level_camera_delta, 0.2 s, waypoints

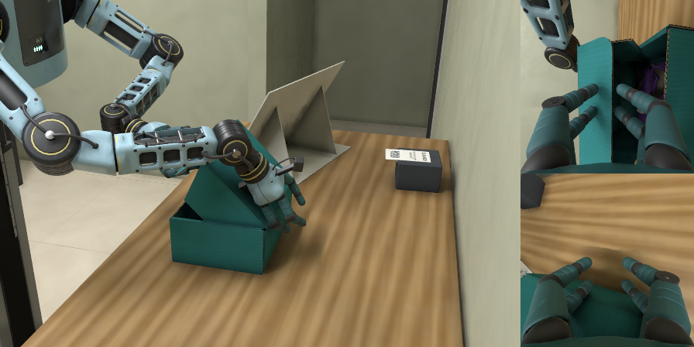R 69 541 1045, 54 79 27, -3 34 -94, 40, tips 19 -28 131, 19 28 131, -19 29 131, -19 -28 131. L -142 450 1114, 81 18 -55, -18 98 5, 23, tips 19 20 130, 19 -19 130, -19 -22 131, -19 18 130. Base. Camera 636, 0 40 92, 100 -1 0

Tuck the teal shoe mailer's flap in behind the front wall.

R498498501497501489500i500500500m500500500r500498501 L501514499502501512509t500504501i500496500m500494501r500505500 B500500500
